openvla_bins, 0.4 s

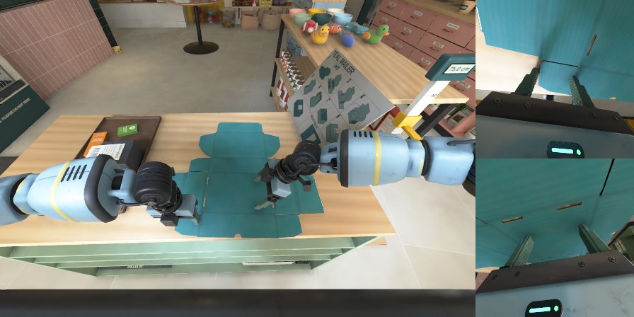R 66 111 586, -51 54 67, -2 77 -64, 90. L -158 183 530, 7 63 77, 100 -1 -8, 62. Base. Head 0 50. Camera 540, 0 -64 -77

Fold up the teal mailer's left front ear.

128 128 128 128 128 128 209 130 117 114 128 128 128 139 128 128 128 128 128
